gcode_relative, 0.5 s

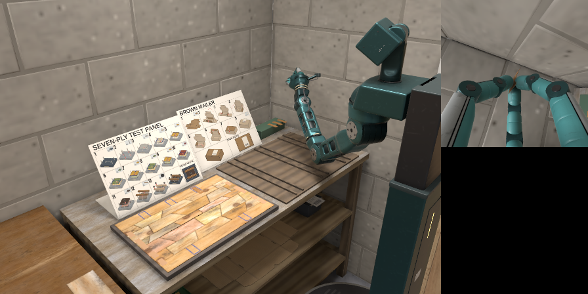R 666 -412 332, 74 -67 -3, 7 12 -99, 4, tips 0 -11 152, 9 5 151, -8 5 152. Base. Camera -427 1156 867, 65 -62 -44, -70 -71 -3

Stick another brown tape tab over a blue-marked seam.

G91 G1 X-8.5 Y-2.3 Z0.3 A1.6 B-1.1 C-2.7 S2.3
